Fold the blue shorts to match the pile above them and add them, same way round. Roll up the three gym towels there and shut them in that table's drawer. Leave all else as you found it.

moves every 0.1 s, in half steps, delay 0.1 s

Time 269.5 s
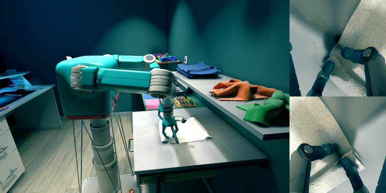C519 R533627434510599488403508478019t500484623i596500609m500516623r403500608e511535382 L532626489511599512598492482018t500515623i593500611m500484623r404500608e507533540

hold
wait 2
R491488500504500486500 L491488500497502488500
R480478500507498475500 L480480500493504477500
R471480502506496474500 L470482499495502473500
R467490500501498474500 L465492499498502475500
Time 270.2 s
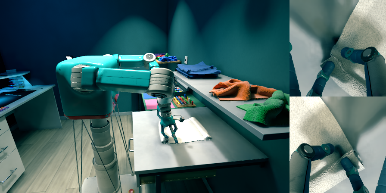C519 R531625434520598491404517478018t500484623i596500609m500516623r403500608e510533380 L530625489519598510597483481018t500515623i593500611m500484623r404500608e507530541

R467496500500498476500 L465498499500502476500
R467498500502498477500 L467498500502502477500
R478504501501498483500 L478502501500502485500
R488510501500500491500e502514510 L489510499500500491500
R496514500500500496500e502510510 L496516500500500496500
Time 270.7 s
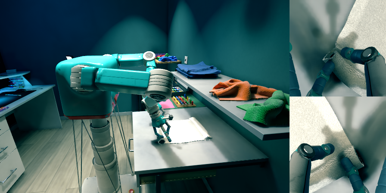C519 R524624435540591493410537476018t500484623i596500609m500516623r403500608e510535379 L523624489539591509590463479018t500515623i593500611m500484623r404500608e507528539

R498514499500500496500 L498514499500500496500
R507508499 L507506499
R517500501 L517500501
R522496501 L523498502
R522498499 L522498501e500498496
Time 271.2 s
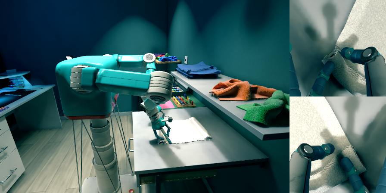C519 R526627435543590493412540476018t500484623i596500609m500516623r403500608e510537381 L525627489542590509589460479018t500515623i593500611m500484623r404500608e507531538

R522498499 L520498500e500494496
R520496500 L520496500
R522496501 L522496499
R522498499 L524498500
R521498499 L522498501
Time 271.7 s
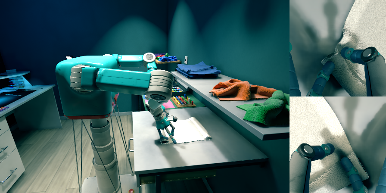C519 R532627435543590493411540476018t500484623i596500609m500515623r403500608e510536381 L531627489542590509589460479018t500515623i593500611m500484623r404500608e507530538

R520498500 L520498500
R522498501 L521498499
R522498501 L522496499
R520496500 L522496501
R520496500 L520498500
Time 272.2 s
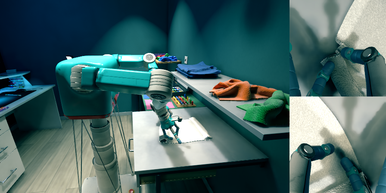C519 R538627435543590493411540476018t500484623i596500609m500515623r403500608e511535381 L537627489542590509589460479018t500515623i593500611m500484623r404500608e507531538

R512496499 L511498501
hold
hold
R497498501 L498496499
hold
R498494499502500501500 L498498499497500501500
